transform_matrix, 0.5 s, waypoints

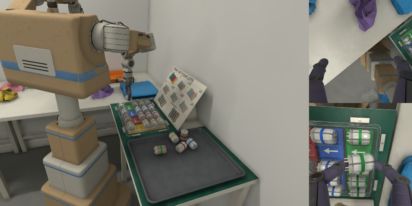R 404 -128 86, -1 0 -100, 77 64 -1, 47, tips 0 -32 146, 0 32 147. L 413 231 373, 0 0 -100, 0 -100 0, 126, tips 0 75 146, 0 -74 147. Base. Camera -631 -662 634, 85 28 -45, 34 -94 5
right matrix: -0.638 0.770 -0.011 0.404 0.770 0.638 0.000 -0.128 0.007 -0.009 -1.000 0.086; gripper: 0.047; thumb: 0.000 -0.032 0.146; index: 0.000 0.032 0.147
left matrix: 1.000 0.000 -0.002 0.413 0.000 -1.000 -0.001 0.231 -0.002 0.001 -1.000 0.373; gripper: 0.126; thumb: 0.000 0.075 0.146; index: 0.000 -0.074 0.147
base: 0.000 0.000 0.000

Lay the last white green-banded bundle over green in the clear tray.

right matrix: -0.640 0.769 -0.002 0.407 0.769 0.640 0.002 -0.127 0.002 0.000 -1.000 0.083; gripper: 0.033; thumb: 0.000 -0.021 0.144; index: 0.000 0.016 0.143
left matrix: 1.000 0.001 -0.001 0.413 0.001 -1.000 -0.001 0.231 -0.001 0.001 -1.000 0.373
